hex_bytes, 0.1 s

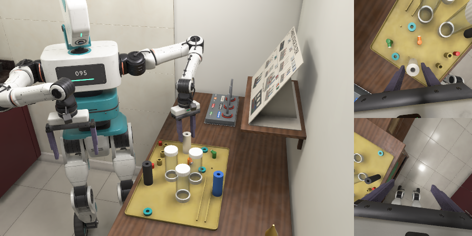R -375 733 947, 0 100 0, -99 0 -17, 128. L 34 893 1267, 4 100 -6, -85 0 -52, 56. Base. Camera 985, -1 53 85, 100 1 0

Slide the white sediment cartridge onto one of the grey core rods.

800800800800800800000800800800800800800CEF800800800
